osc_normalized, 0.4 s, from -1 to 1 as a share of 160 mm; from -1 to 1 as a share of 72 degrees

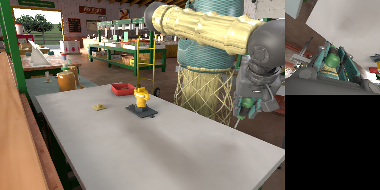R 843 -33 135, -60 12 -79, -20 -98 0, 28. Camera 1368 -249 331, -94 -15 -32, -16 99 2

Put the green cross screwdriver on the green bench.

[0.091, -0.010, -0.162, -0.011, -0.049, -0.026, 0.54]
